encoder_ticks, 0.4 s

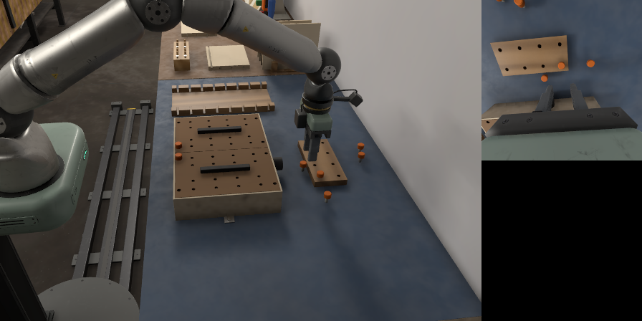R joints 1 53 5 67 -4 61 5, 696 14 861, -1 0 -100, -2 -100 0, 34. Torso joints 483. Base. Camera 402 -780 1458, 12 79 -60, 99 -14 1
2061,2653,2100,2808,1998,2736,2106,34,483,0,0,2048

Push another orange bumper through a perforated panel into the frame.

2061,2747,2097,2690,1997,2756,2097,34,483,0,0,2048
